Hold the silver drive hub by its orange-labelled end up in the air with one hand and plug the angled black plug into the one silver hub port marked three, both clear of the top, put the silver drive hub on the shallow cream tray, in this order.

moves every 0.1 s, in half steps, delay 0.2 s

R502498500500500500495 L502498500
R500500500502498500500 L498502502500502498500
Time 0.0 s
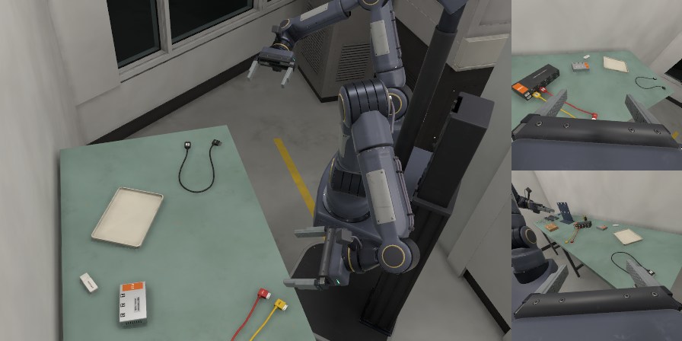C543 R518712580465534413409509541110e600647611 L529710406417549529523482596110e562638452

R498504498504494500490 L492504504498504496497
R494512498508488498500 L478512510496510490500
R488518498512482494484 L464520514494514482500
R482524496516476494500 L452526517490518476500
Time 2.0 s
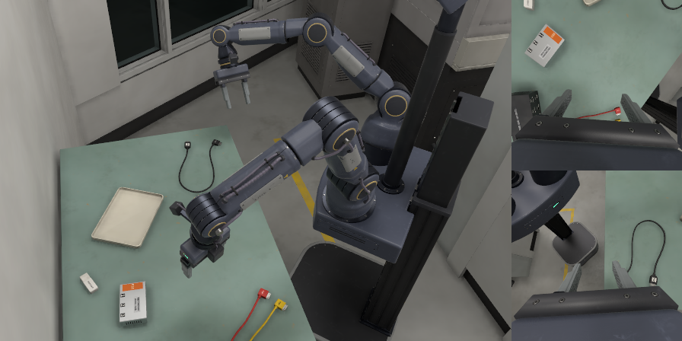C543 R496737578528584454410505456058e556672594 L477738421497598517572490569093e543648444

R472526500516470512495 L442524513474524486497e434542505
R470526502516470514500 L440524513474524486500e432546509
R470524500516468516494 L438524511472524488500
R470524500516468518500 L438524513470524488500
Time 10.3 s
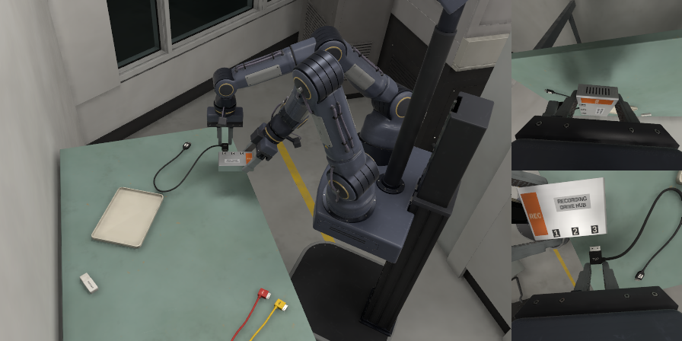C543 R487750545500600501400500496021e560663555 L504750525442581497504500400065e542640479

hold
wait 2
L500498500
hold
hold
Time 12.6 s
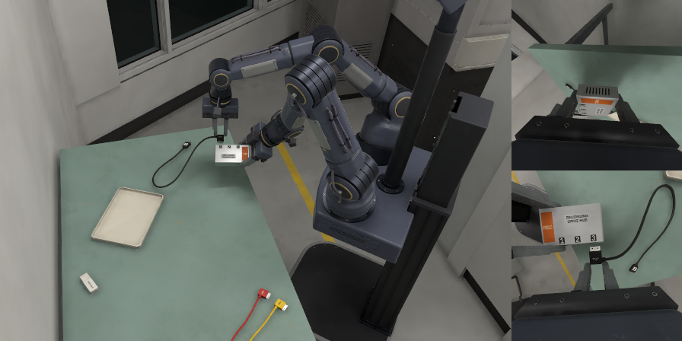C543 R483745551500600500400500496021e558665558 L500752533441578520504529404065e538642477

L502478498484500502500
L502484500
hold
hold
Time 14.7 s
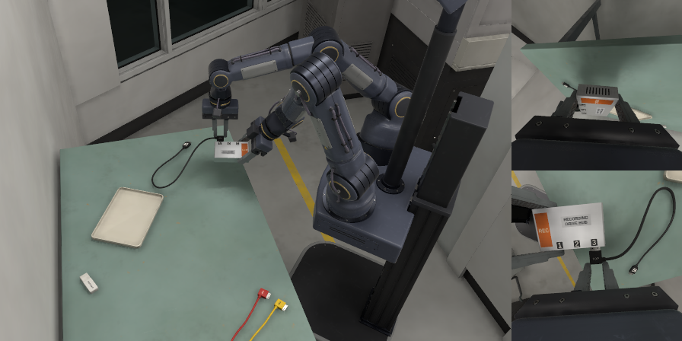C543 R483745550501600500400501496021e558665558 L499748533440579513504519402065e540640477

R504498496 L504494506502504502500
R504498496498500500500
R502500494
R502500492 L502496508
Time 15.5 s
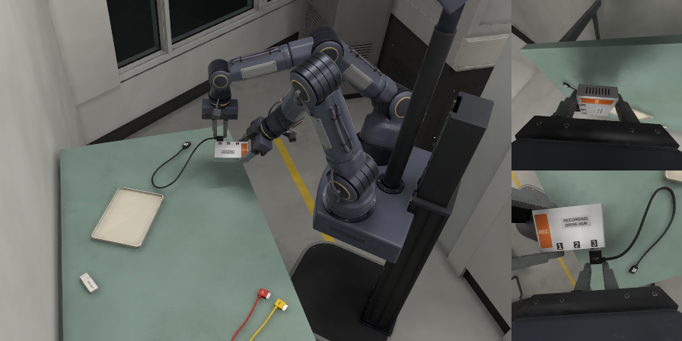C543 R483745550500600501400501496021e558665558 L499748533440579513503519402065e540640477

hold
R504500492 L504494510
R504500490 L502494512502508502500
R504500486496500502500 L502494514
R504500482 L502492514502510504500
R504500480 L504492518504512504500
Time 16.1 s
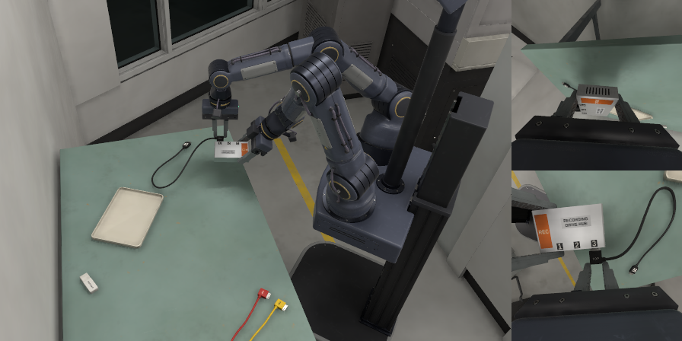C543 R483745550500600501400500496021e558665558 L499748533441579513503519402065e540641477

R504502480 L504492520504514504500
R504502478494498500500 L502492524
R504502476 L502490526504516504500
R506500476
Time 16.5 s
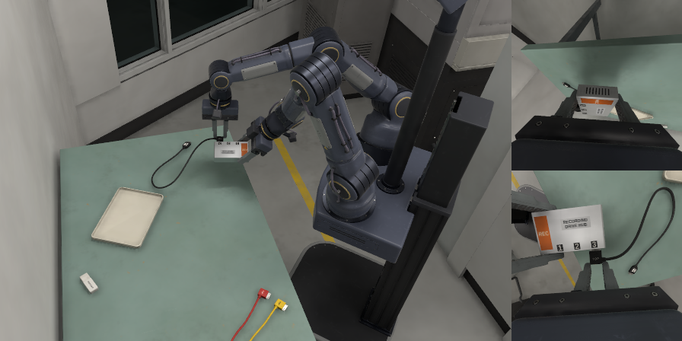C543 R483745549500600501400500497021e558665557 L499748533440579513503518402065e540641478

R508500476 L502490522506516504500
L502490520
hold
hold
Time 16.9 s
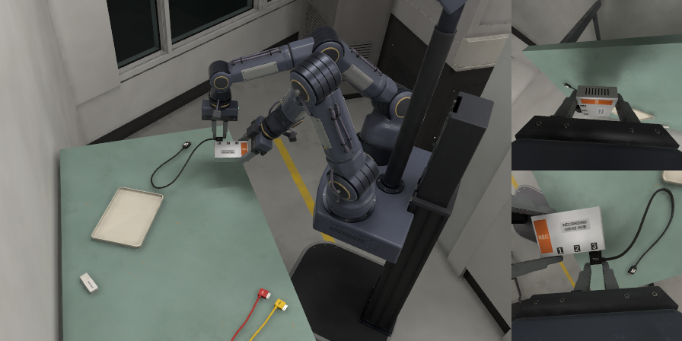C543 R483745548499600501400499497021e558665557 L499748534441579514502519402066e540641477

R506502480492498498500 L500490522504514504500
L500490524
hold
R508500478
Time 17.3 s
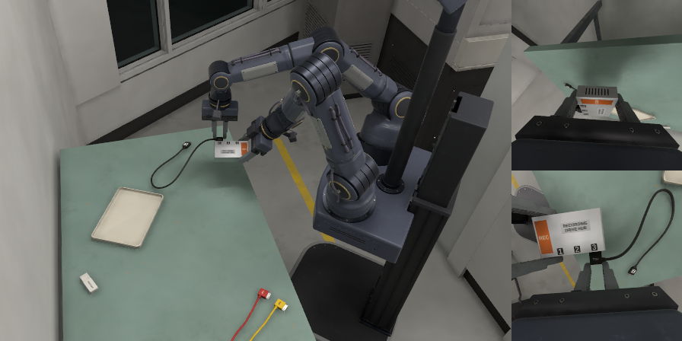C543 R482746548500600500400500497021e558665557 L499748534441579514502519402066e540641477

L502490522504516506500
hold
hold
R508500482496498498500 L500490514504508504500
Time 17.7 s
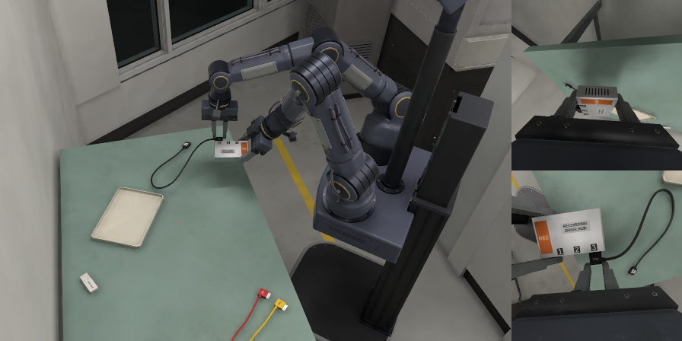C543 R482746548499600500400499497021e558665557 L500748534441579515501519402066e540641477

R508500484 L500492506502504502500
R508500490498500498500 L500494500500500502500
R506498498500500498500 L500496496500498502500
R506498502 L500498494500498502500
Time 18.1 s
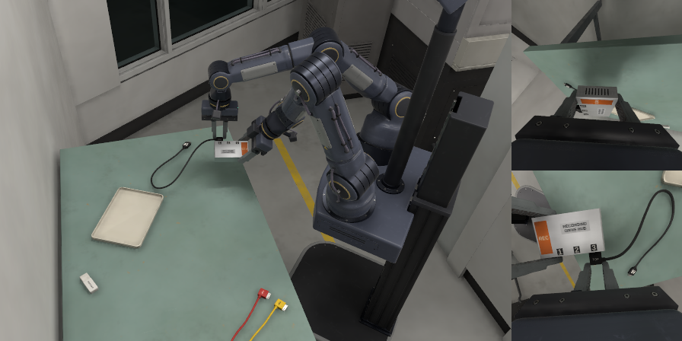C543 R483745548500600500400500496021e558665557 L500748534441579514503519402066e541640477

R504498504500498500500 L502498492500498500500
L502498494498496500500
hold
hold
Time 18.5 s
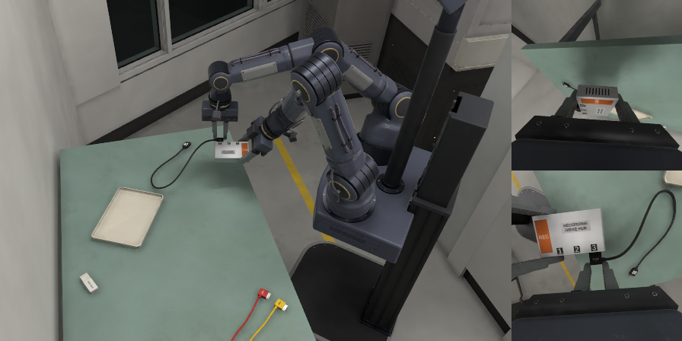C543 R483746547500600500400500496021e558665557 L500748533441579513504519402065e541640477

hold
R504498504 L502498498500500502500
R504498502502500500523 L502498500500502502500
L502498502
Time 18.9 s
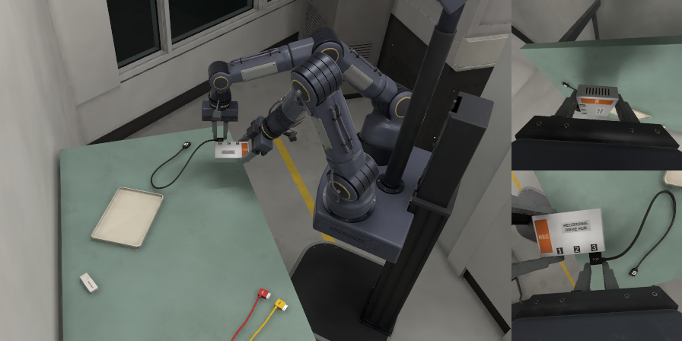C543 R483746548500600500400500496021e558665557 L500748533440579513504519402065e541640477

hold
hold
hold
hold
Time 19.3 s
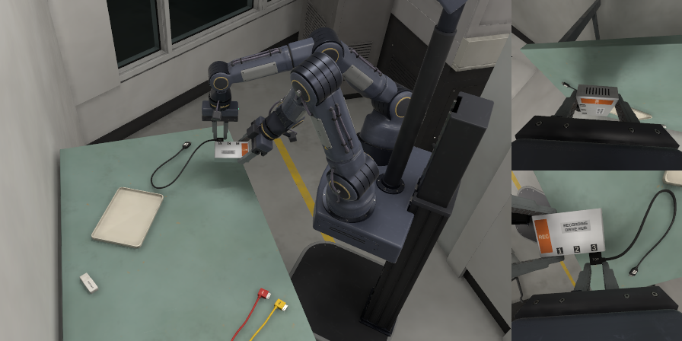C543 R483746548501600501400501496041e558665557 L499748533440579513504519402065e541640477

R502496502 L502496500
R502486508
R502474516
R506454534
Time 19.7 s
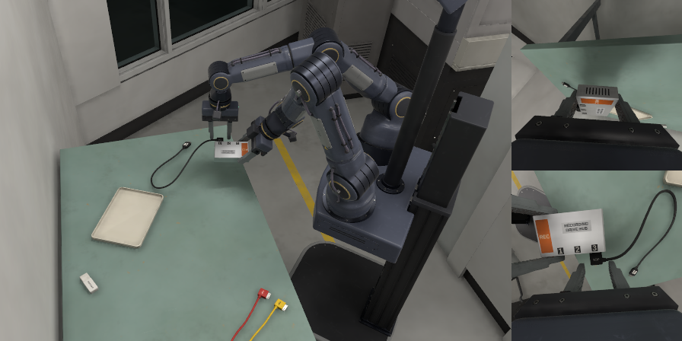C543 R483744548500600501400500496044e558665557 L499748533440579513504519402065e541640477

R511442554
R521438574 L498498498500498502500
R533442590 L490498494500494502500
R539454592 L472498486498488500500
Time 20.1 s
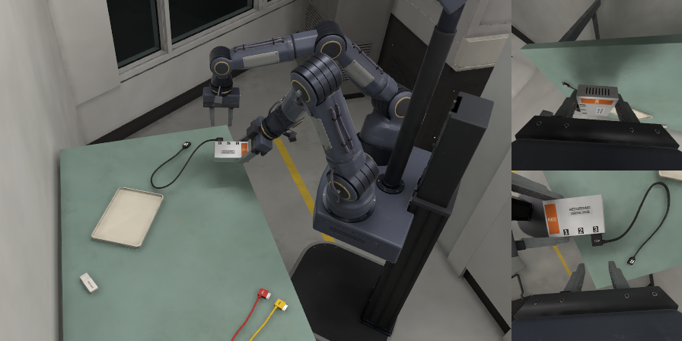C543 R485734558500600501400500496044e562660563 L499748533440579512504519402065e541640477

R539464588 L456500476496482500500
R537470582 L436502465496474500500
R535472572 L422502457494468500500
R523480546 L417500453494466500500
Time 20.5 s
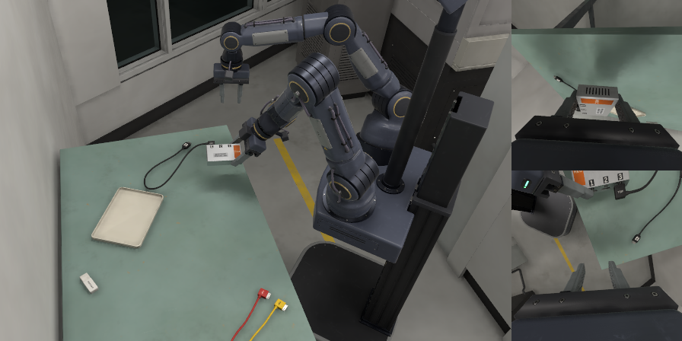C543 R493725579500600500400500496044e569652572 L487749527440580501520516403065e538642478

R514490524 L417500453494466500500
R506496508500500500500 L417500453494466500500
L417500455494466500500
L417500455494466498500
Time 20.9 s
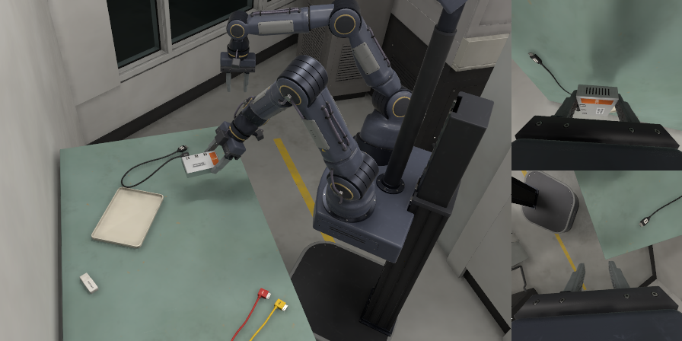C543 R495723584500600500400500496044e572650576 L471750518442580485541512410065e532645480

L417500455494464498500
L419500455496464498500
L419500455496466500500
L419500455496466498500
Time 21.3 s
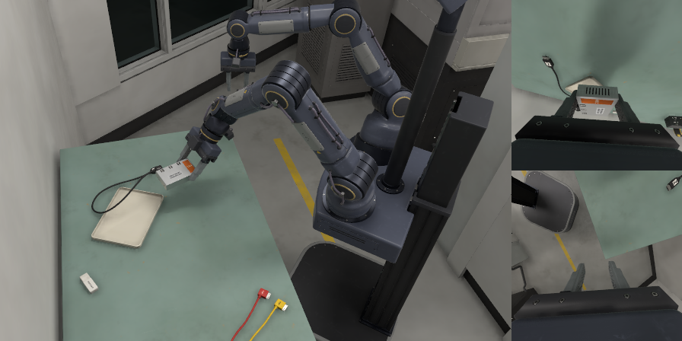C543 R495723584500600500400500496044e572650576 L454750509451581468563507423065e523652484

L418504457494466498500
L420516459496466498500
L422532457496468498500
L426548459496470498500
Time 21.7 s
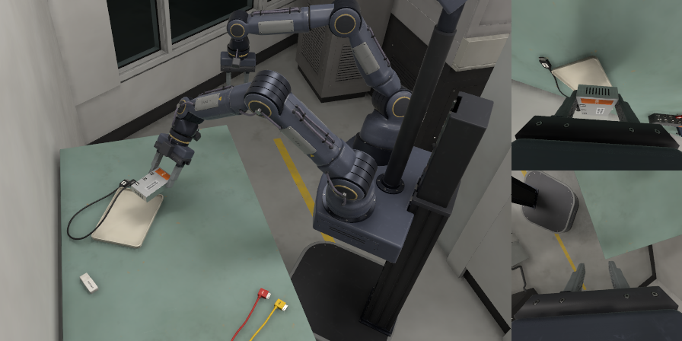C543 R495723584500600500400500496044e572650576 L434753498465581453582503443065e512662488

L438554467496474498500
L456546478498480498500
L474530488498488500500
L490512494
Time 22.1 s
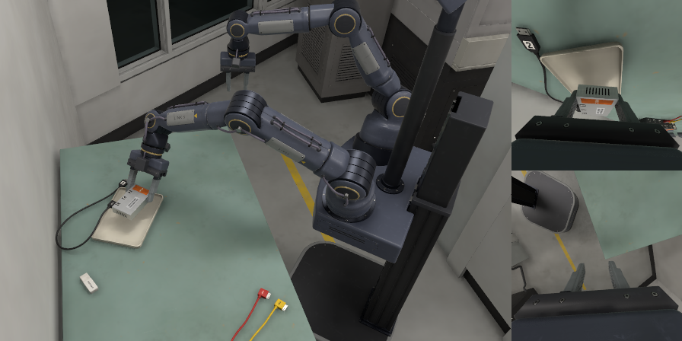C543 R495723584500600500400500496044e572650576 L423764492476581447591499458065e501681493

hold
hold
L502496502
L502498502
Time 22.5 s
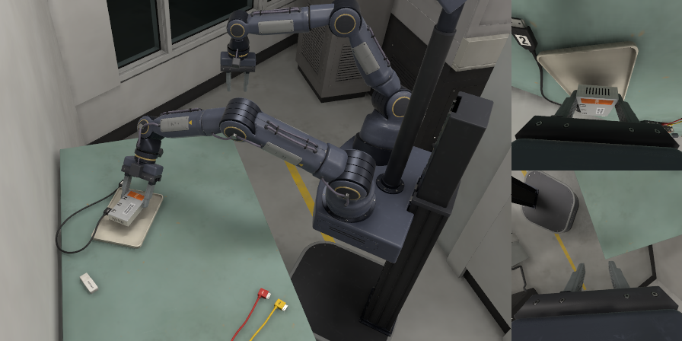C543 R495723584500600500400500496044e572650576 L421766491477581446591499460065e500684493

L502508502
L500520500
L500530498
L500532500
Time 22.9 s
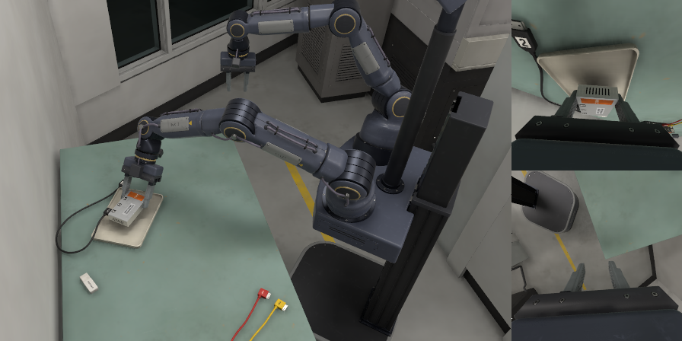C543 R495723584500600500400500496044e572650576 L421768491477581446591499460065e499686494

L502524502
L502512500
hold
hold
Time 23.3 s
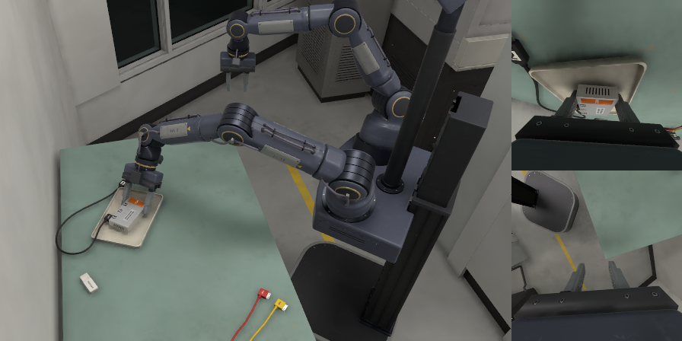C543 R495723584500600500400500496044e572650576 L421774491476581446591500460065e498689495

hold
L504500500500500500511
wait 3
L502500500
hold
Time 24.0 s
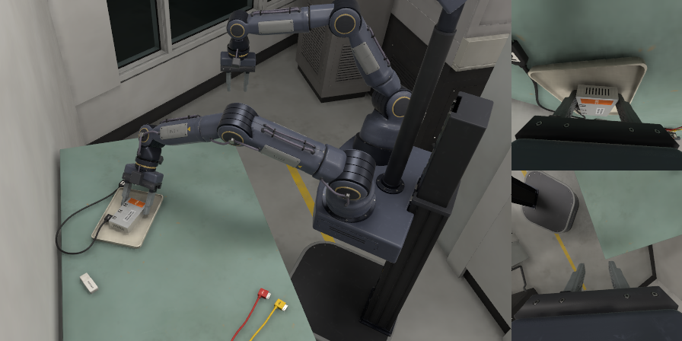C543 R495723584500600500400500496044e572650576 L421774491476581446591499459076e498689495

L504492502
L504482506
L508464510e504486496
L516444514
L530424514
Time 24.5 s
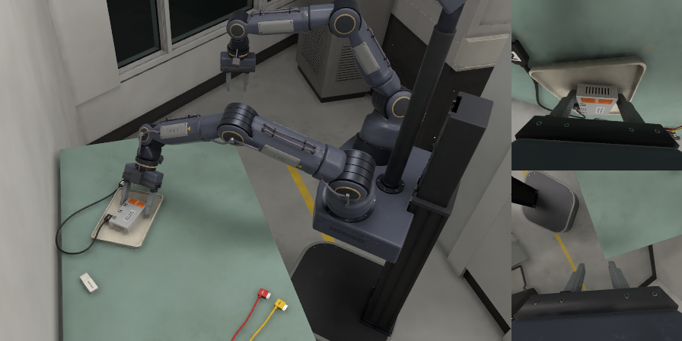C543 R495723584500600500400500496044e572650576 L421771492477581446591499459076e499687494

L550412513
L564412509
L572418505
L566434503
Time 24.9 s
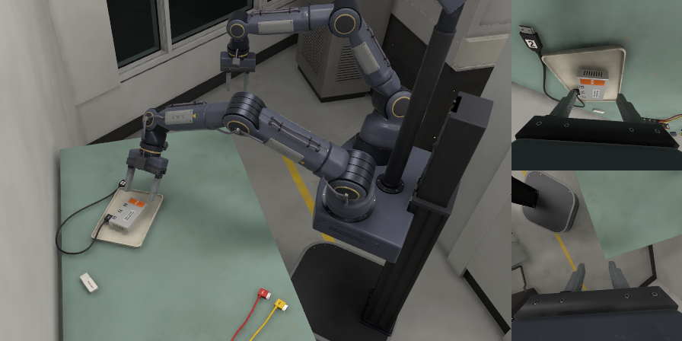C543 R495723584500600500400500496044e572650576 L430754495476581446591500459076e506672492

L548452501
R502500500 L530472500
L514488500
hold
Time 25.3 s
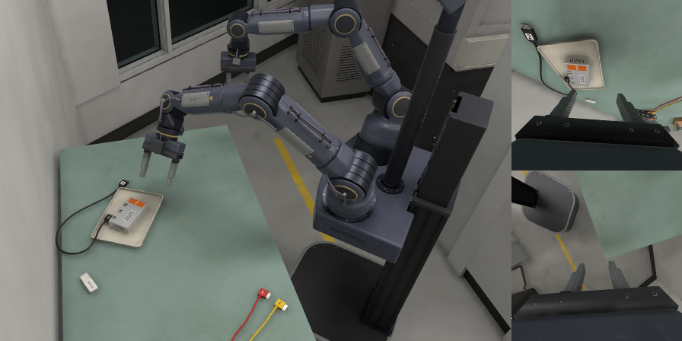C543 R495723584500600500400500496044e572650576 L440744495476581446591500459076e514661489

L502498500
hold
hold
hold
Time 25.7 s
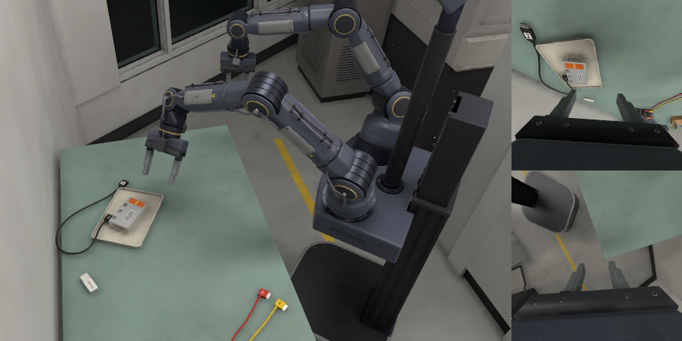C543 R495723584500600500400500496044e572650576 L440743495476581446591499459076e514661489

hold
hold
hold
hold
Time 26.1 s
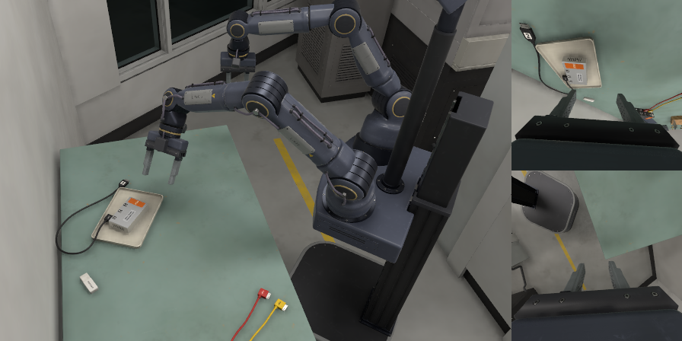C543 R495723584500600500400500496044e572650575 L440743495476581446591499459076e514661489

hold
hold
hold
hold
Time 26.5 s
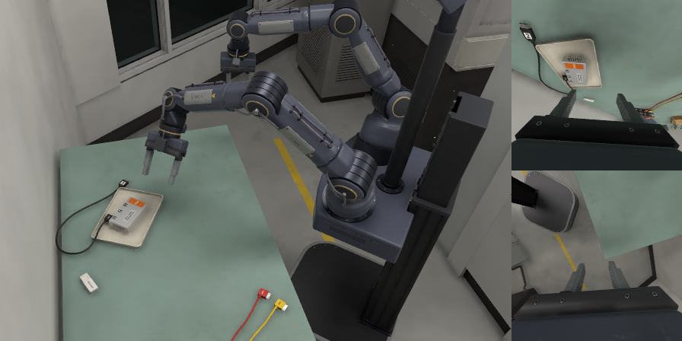C543 R495723584500600500400500496044e572650576 L440743495476581446591499459076e514661489

done
